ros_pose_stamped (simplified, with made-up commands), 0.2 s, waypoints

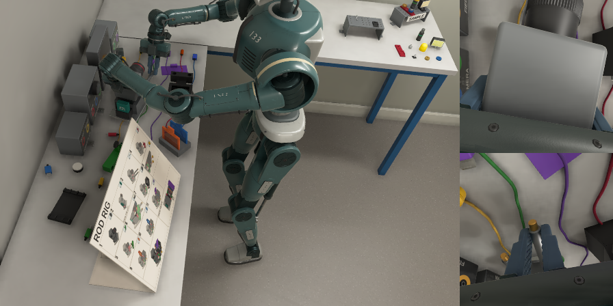R 428 -266 49, 13 38 -92, -94 35 1, 13. L 519 -103 102, -16 -42 -89, -93 36 0, 82. Base. Camera 401 1108 1226, -15 -62 -77, -99 12 10
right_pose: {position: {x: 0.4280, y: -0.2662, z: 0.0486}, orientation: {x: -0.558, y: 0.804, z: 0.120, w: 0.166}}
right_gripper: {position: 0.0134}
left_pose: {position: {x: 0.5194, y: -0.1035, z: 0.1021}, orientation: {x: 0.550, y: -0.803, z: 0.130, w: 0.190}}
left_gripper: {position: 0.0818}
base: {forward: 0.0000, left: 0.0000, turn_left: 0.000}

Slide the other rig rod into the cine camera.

right_pose: {position: {x: 0.4360, y: -0.2401, z: 0.0551}, orientation: {x: -0.556, y: 0.793, z: 0.144, w: 0.203}}
right_gripper: {position: 0.0000}
left_pose: {position: {x: 0.5115, y: -0.1204, z: 0.0951}, orientation: {x: 0.564, y: -0.793, z: 0.132, w: 0.187}}
left_gripper: {position: 0.0687}
base: {forward: 0.0001, left: 0.0002, turn_left: 0.000}
